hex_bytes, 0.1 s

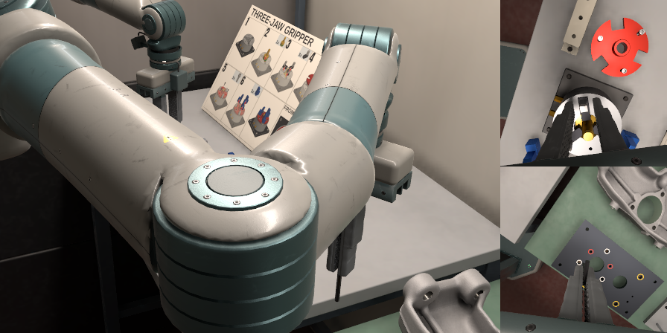R 118 497 673, 0 100 0, 80 0 -59, 4. L -164 647 1310, 0 100 0, 58 -1 82, 30. Base. Camera 735, 1 48 88, 100 -1 0

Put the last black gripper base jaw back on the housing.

800800800800800800FFF83482A774800800800B5A800800800
